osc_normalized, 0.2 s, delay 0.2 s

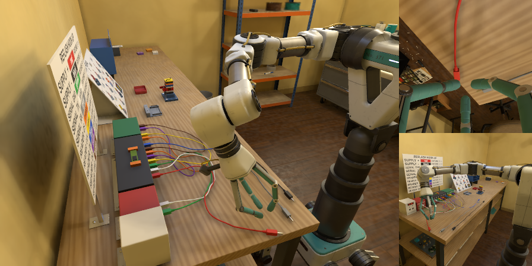R 538 156 71, -43 23 -87, -80 -54 25, 20, tips 0 -16 200, 14 8 200, -14 8 199. Base. Camera 836 505 567, -28 -80 -53, -94 33 0

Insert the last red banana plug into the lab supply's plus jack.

[-0.005, 0.003, -0.009, 0.000, 0.000, 0.000, 0.78, 0.000, 0.000, 0.000, 0.000, 0.000, 0.000, 0.000, 0.000, 0.000, 0.000, 0.000, 0.000]
